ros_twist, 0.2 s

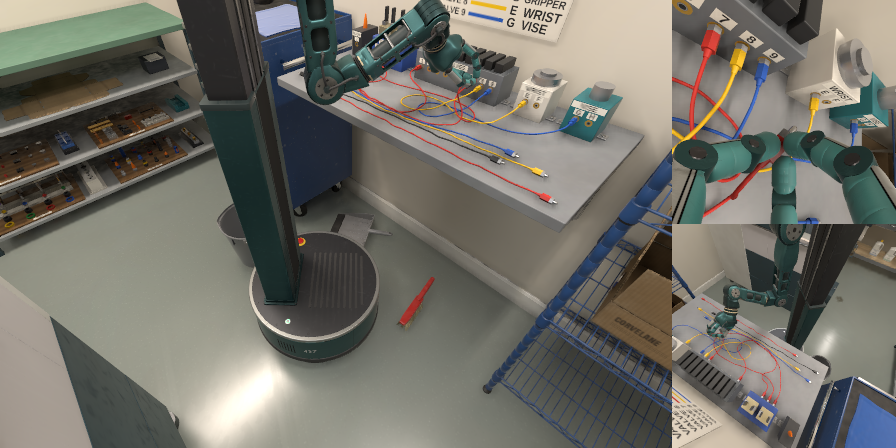R 471 136 996, 78 14 -60, 45 -80 40, 6, tips 0 -12 151, 8 4 154, -11 6 151. Base. Camera 162 -794 1391, -5 69 -72, 100 4 -3

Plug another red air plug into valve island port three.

twist: {linear: {x: -0.153, y: 0.215, z: -0.025}, angular: {x: 0.01, y: -0.01, z: 0.77}}
gripper: {position: 0.002}
thumb: {thumb_x: 0.000, thumb_y: 0.000, thumb_z: 0.000}
index: {index_x: 0.000, index_y: 0.000, index_z: 0.000}
middle: {middle_x: 0.000, middle_y: 0.000, middle_z: 0.000}
cmd_vel: {linear: {x: 0.000, y: 0.000}, angular: {z: 0.00}}
